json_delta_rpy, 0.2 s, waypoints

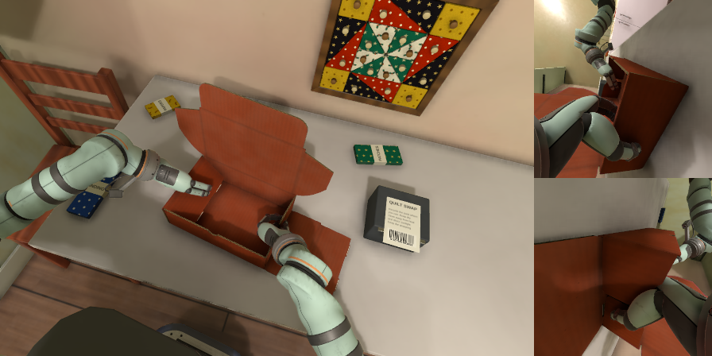R 478 -119 29, 78 -8 -61, 3 99 -10, 0, tips 13 31 104, 18 41 105, 3 40 104. L 472 97 46, 49 -14 -86, 4 99 -14, 42, tips 12 -14 104, 18 -71 105, 4 -66 105. Base. Camera 189 -165 659, 52 16 -84, 39 -92 6

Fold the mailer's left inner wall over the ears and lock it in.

{"right": {"position": {"x": 1.1, "y": -0.5, "z": -2.1}, "rotation": {"roll": -0.2, "pitch": -0.8, "yaw": 0.0}, "thumb": {"thumb_x": 2.2, "thumb_y": 28.1, "thumb_z": -14.1}, "index": {"index_x": -3.3, "index_y": -18.1, "index_z": -9.4}, "middle": {"middle_x": 0.6, "middle_y": -4.9, "middle_z": -3.0}}, "left": {"position": {"x": 1.6, "y": 1.7, "z": -7.4}, "rotation": {"roll": 2.8, "pitch": -1.0, "yaw": 0.5}, "grip": 0.40, "thumb": {"thumb_x": 1.0, "thumb_y": -6.0, "thumb_z": 0.0}, "index": {"index_x": 0.0, "index_y": 5.0, "index_z": 0.0}, "middle": {"middle_x": 0.0, "middle_y": 4.0, "middle_z": 0.0}}, "base": {"forward": 0.1, "left": -0.1, "turn_left": 0.0}}
